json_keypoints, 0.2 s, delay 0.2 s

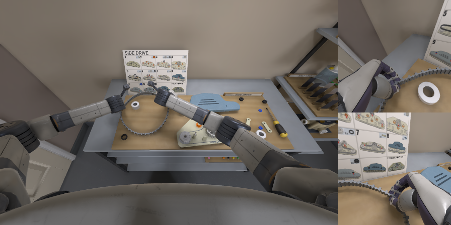R 648 17 67, 23 25 -94, 74 -68 0, 0, tips 15 39 124, 24 55 126, 6 51 124, -10 42 57, -22 41 51. L 599 296 64, 31 -16 -94, -46 -89 0, 0, tips 15 -39 124, 24 -55 125, 6 -53 124, -10 -42 56, -22 -41 51. Base. Head 0 54. Camera 123 0 676, 58 0 -81, 0 -100 0
{"right": {"points": [620.3, -13.7, 180.1, 641.0, 23.5, 67.5, 655.8, 10.0, 67.5], "thumb": [14.9, 38.5, 123.6], "index": [23.6, 54.7, 125.8], "middle": [6.0, 51.2, 124.2], "ring": [-9.6, 41.7, 56.7], "little": [-21.8, 41.3, 51.3]}, "left": {"points": [561.8, 314.8, 177.0, 594.0, 286.7, 64.4, 603.1, 304.5, 64.3], "thumb": [15.1, -39.2, 123.9], "index": [23.9, -54.9, 124.9], "middle": [6.1, -52.9, 124.5], "ring": [-10.3, -41.8, 56.3], "little": [-21.7, -41.2, 51.3]}, "base": [0.0, 0.0, 0.000], "head": [-0.001, 0.951]}

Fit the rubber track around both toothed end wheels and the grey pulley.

{"right": {"points": [615.4, -20.7, 240.7, 633.6, 15.5, 127.3, 648.9, 2.5, 127.4], "thumb": [16.9, 52.5, 118.6], "index": [21.6, 45.4, 121.9], "middle": [5.8, 44.7, 120.6], "ring": [-10.6, 42.6, 55.8], "little": [-21.4, 41.4, 51.2]}, "left": {"points": [559.0, 312.5, 232.7, 589.5, 284.1, 119.7, 599.1, 301.6, 119.7], "thumb": [16.5, -52.2, 119.4], "index": [21.8, -46.8, 121.8], "middle": [5.7, -46.3, 120.8], "ring": [-10.5, -42.1, 55.9], "little": [-21.2, -41.0, 52.1]}, "base": [0.0, -0.1, 0.000], "head": [-0.003, 0.950]}
